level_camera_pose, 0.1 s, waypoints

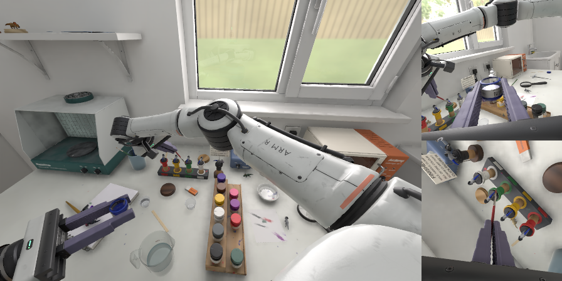R -165 414 543, 32 74 60, -80 55 -25, 4. L -197 332 213, 82 0 57, 57 0 -82, 36. Base. Head -35 34. Camera 584, 0 56 83, 100 0 0
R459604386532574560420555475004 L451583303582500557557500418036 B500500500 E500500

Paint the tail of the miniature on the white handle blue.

R457600388533574559421555475000 L451583303582500557557502418000 E503500
